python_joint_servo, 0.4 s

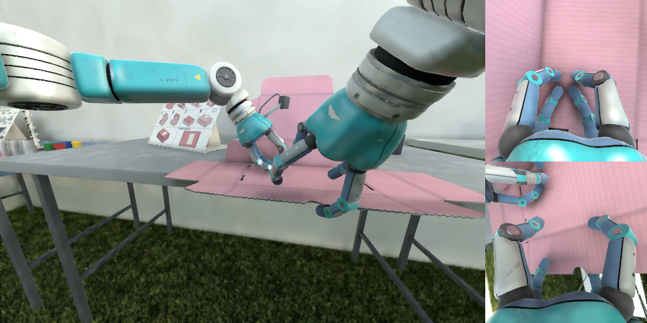R joints 84 39 -68 135 -134 93 85, 411 -38 38, 59 26 -76, -69 -31 -65, 84, tips 0 -47 123, 47 0 123, 0 51 123, -46 0 123. L joints 85 38 -66 81 -79 60 -78, 550 2 19, 5 -59 -81, -70 -60 39, 20, tips 0 18 123, 19 0 123, 0 -15 122, -14 0 121. Torso joints 261. Base. Head 10 14. Camera 170 17 118, 95 17 -25, 18 -98 0
right.servo_j([1.460, 0.684, -1.187, 2.360, -2.345, 1.615, 1.487])
right.gripper.move(0.084)
right.move_thumb(0.000, -0.047, 0.123)
right.move_index(0.047, 0.000, 0.123)
right.move_middle(0.000, 0.051, 0.123)
right.move_ring(-0.046, 0.000, 0.123)
left.servo_j([1.483, 0.656, -1.156, 1.416, -1.382, 1.045, -1.360])
left.gripper.move(0.020)
left.move_thumb(0.000, 0.018, 0.123)
left.move_index(0.019, 0.000, 0.123)
left.move_middle(0.000, -0.015, 0.122)
left.move_ring(-0.014, 0.000, 0.121)
torso.move(0.261)
base.move(0.000, 0.000, 0.000)
head.move(0.179, 0.251)

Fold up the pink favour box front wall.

right.servo_j([1.541, 0.740, -1.090, 2.259, -2.196, 1.563, 1.372])
right.gripper.move(0.074)
right.move_middle(0.000, 0.044, 0.123)
left.servo_j([1.465, 0.644, -1.167, 1.404, -1.388, 1.037, -1.369])
left.gripper.move(0.036)
left.move_middle(0.000, -0.032, 0.127)
left.move_ring(-0.037, 0.000, 0.128)
